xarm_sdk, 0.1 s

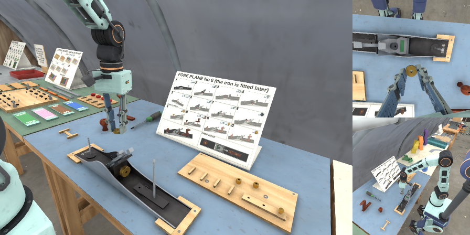R 385 102 135, 0 0 -100, -33 94 0, 28. Base. Camera 43 -379 423, 74 53 -41, 59 -80 4
arm.set_servo_cartesian([384.9, 102.3, 135.4, -180.0, 0.1, -160.4])
arm.set_gripper_position(175)
base.move(0.0, 0.0, 0.0)

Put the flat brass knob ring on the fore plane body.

arm.set_servo_cartesian([365.4, 151.6, 126.9, -180.4, -0.2, -162.7])
arm.set_gripper_position(0)
